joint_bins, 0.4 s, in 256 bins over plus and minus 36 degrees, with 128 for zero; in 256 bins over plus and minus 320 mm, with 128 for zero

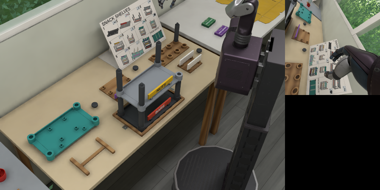R joints -18 105 25 96 -65 51 154, 488 -383 339, 17 -7 -98, 84 54 11, 40, tips 12 13 104, 20 66 105, 5 66 105, -8 34 55, -18 32 50. Torso joints 685. Base. Camera 29 1295 1405, 23 -66 -71, -94 -34 1

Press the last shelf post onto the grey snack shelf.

140 84 88 89 99 124 132 127 128 128 128 128 128 128 128 128 128 128 128 128 128 128 128 128 128 128 128
